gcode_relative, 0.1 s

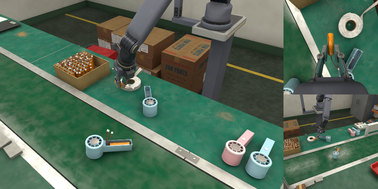R 536 -188 95, -14 -39 -91, -93 36 -1, 18. Camera 1066 347 622, -61 -49 -62, -62 79 -2

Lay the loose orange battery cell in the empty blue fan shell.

G91 G1 X-7.3 Y13.5 Z4.2 A1.9 B-0.6 C-3.7 S8.3
